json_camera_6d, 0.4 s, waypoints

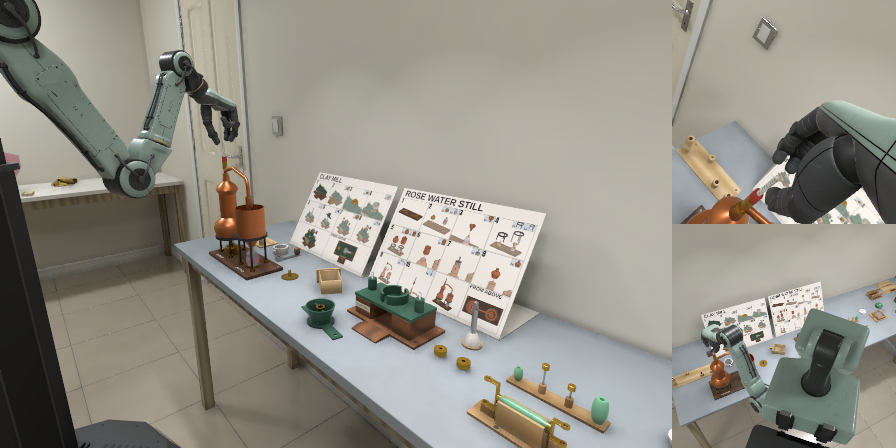R -371 -282 1280, 8 91 41, 56 -38 74, 29, tips 19 32 148, 31 80 150, 8 80 150, -13 49 79. Base. Camera 486, -1 -96 -27
{"arm": {"position": [-0.371, -0.282, 1.280], "rotation": [-0.823, -0.170, 0.542, 0.562, -0.377, 0.736], "gripper": 0.029, "thumb": [0.019, 0.032, 0.148], "index": [0.031, 0.080, 0.150], "middle": [0.008, 0.080, 0.150], "ring": [-0.013, 0.049, 0.079]}, "base": [0.000, 0.000, 0.000]}

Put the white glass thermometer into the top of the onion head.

{"arm": {"position": [-0.350, -0.295, 1.236], "rotation": [-0.824, -0.163, 0.542, 0.550, -0.456, 0.699], "gripper": 0.054, "thumb": [0.019, 0.018, 0.148], "index": [0.031, 0.094, 0.150], "middle": [0.008, 0.094, 0.150], "ring": [-0.013, 0.048, 0.079]}, "base": [0.000, 0.000, 0.000]}
